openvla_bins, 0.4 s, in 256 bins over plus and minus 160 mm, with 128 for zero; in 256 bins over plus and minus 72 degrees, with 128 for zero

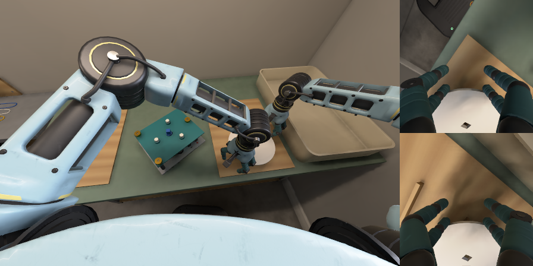R 295 -23 596, 2 54 84, 69 60 -40, 56, tips 19 -36 131, 19 36 131, -19 37 131, -19 -37 132. L 134 107 513, -1 56 83, -69 -60 39, 55, tips 19 35 131, 19 -36 131, -19 -37 131, -19 37 131. Base. Camera 1351, 0 -55 -84

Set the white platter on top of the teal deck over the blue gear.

68 110 112 128 128 129 127 128 128 128 128 128 128 128 127 128 128 129 127 67 110 113 128 128 128 126 128 128 128 128 128 128 128 128 128 128 128 128 128 128 128
